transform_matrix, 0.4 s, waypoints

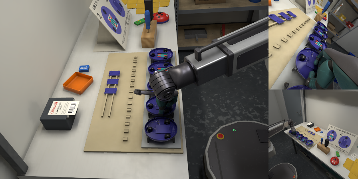R 558 151 42, 3 15 -99, -17 -97 -15, 8, tips 17 28 104, 18 65 103, 6 36 86, -9 31 77, -18 32 70. Base. Camera 546 790 778, 13 -71 -69, -99 -8 -10
matrix: 0.985 -0.170 0.030 0.558 -0.173 -0.974 0.145 0.151 0.004 -0.148 -0.989 0.042; gripper: 0.008; thumb: 0.017 0.028 0.104; index: 0.018 0.065 0.103; middle: 0.006 0.036 0.086; ring: -0.009 0.031 0.077; little: -0.018 0.032 0.070
base: 0.000 0.000 0.000

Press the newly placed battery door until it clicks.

matrix: 0.986 -0.167 0.026 0.559 -0.169 -0.974 0.151 0.153 0.001 -0.153 -0.988 0.058; gripper: 0.013; thumb: 0.017 0.026 0.104; index: 0.018 0.070 0.106; little: -0.018 0.033 0.071
